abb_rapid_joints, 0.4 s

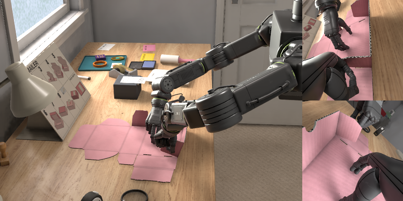R joints 52 26 -72 78 81 -53 -41, 514 -21 764, 0 1 -100, 16 99 1, 59, tips 10 1 104, 19 71 105, 5 73 104, -8 34 55, -18 33 49. L joints 81 48 -113 109 64 -37 18, 451 129 794, -9 12 -99, -58 80 15, 0, tips 14 -35 90, 16 -41 91, 5 -37 53, -8 -34 48, -18 -34 43. Torso joints 701. Base. Camera 285 1382 1590, 16 -89 -43, -99 -17 -2
T_ROB_R: MoveAbsJ [52.0,25.9,-71.6,78.2,80.7,-52.6,-41.2], vmax, fine, tool0;
T_ROB_R: g_MoveTo 58.9;
T_ROB_R: Set_thumb [10.3,0.9,104.4];
T_ROB_R: Set_index [18.7,71.4,104.9];
T_ROB_R: Set_middle [4.8,73.4,104.5];
T_ROB_R: Set_ring [-8.1,34.0,54.8];
T_ROB_R: Set_little [-18.1,33.0,49.0];
T_ROB_L: MoveAbsJ [80.9,47.9,-112.6,109.1,64.3,-36.9,17.7], vmax, fine, tool0;
T_ROB_L: g_MoveTo 0.0;
T_ROB_L: Set_thumb [13.5,-34.7,89.6];
T_ROB_L: Set_index [16.3,-41.2,91.1];
T_ROB_L: Set_middle [5.5,-37.4,53.3];
T_ROB_L: Set_ring [-7.9,-34.4,48.2];
T_ROB_L: Set_little [-17.8,-34.3,43.4];
Set_torso [701.3];
Set_base [0.0,0.0,0.0];

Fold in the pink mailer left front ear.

T_ROB_R: MoveAbsJ [51.3,25.2,-72.2,76.6,80.7,-52.3,-42.2], vmax, fine, tool0;
T_ROB_R: g_MoveTo 60.0;
T_ROB_R: Set_thumb [12.9,4.2,104.9];
T_ROB_R: Set_index [19.8,75.9,105.9];
T_ROB_R: Set_middle [5.8,74.9,104.9];
T_ROB_R: Set_ring [-8.1,34.0,54.9];
T_ROB_R: Set_little [-17.8,32.7,48.2];
T_ROB_L: MoveAbsJ [83.6,38.6,-113.4,101.2,85.1,-35.8,-11.8], vmax, fine, tool0;
T_ROB_L: g_MoveTo 0.1;
T_ROB_L: Set_thumb [18.0,-52.0,76.9];
T_ROB_L: Set_index [20.4,-25.3,77.1];
T_ROB_L: Set_middle [5.5,-37.8,52.8];
T_ROB_L: Set_ring [-8.8,-35.2,47.4];
T_ROB_L: Set_little [-17.7,-34.7,43.0];
Set_torso [700.3];
Set_base [-0.1,0.0,0.0];
